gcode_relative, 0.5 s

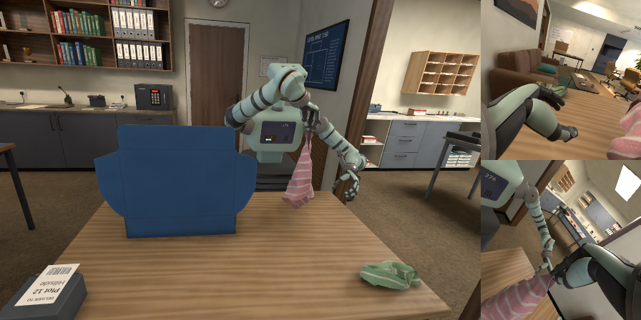R 538 -19 397, -6 17 -98, -34 92 18, 0, tips 11 39 103, 19 41 105, 3 37 103. L 540 151 151, 30 -81 -50, -94 -35 0, 43, tips 12 -12 105, 18 -67 105, 3 -68 105. Base. Camera 1302 -373 566, -93 14 -35, 13 99 5

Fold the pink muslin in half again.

T1 G91 G1 X-7.8 Y0.7 Z-0.3
T2 G91 G1 X12.9 Y-1.7 Z2.2 A-0.3 B-0.3 C-5.0 S43.6
